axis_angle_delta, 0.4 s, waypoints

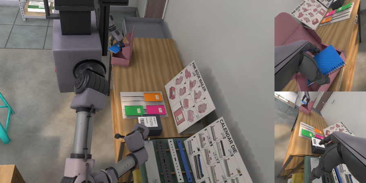R 263 -225 1002, 8 12 -99, 53 84 14, 65, tips 15 -8 124, 25 100 126, 5 43 74, -11 40 66, -27 38 59. L 303 637 907, 0 -1 -100, -71 71 -1, 77, tips 15 -3 125, 25 -95 126, 5 -96 126, -12 -43 56, -28 -40 51. Base. Camera -7 -812 2039, 24 63 -73, 97 -21 14

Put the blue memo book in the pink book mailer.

right position: 0.0 0.0 0.0; rotation: 0.60 0.80 0.10 0.1; gripper: 6.4; thumb: 0.0 0.0 0.0; index: 0.0 0.0 0.0; middle: 0.0 0.0 0.0; ring: 0.0 0.0 0.0; little: 0.0 0.0 0.0
left position: 5.1 0.8 -1.1; rotation: -0.01 -0.02 1.00 24.1; gripper: 6.2; thumb: 0.1 -1.4 0.0; index: 0.0 0.7 0.1; middle: 0.0 0.8 0.0; ring: 0.0 0.0 0.0; little: 0.0 0.0 0.0
base: 0.0 0.0 0.0
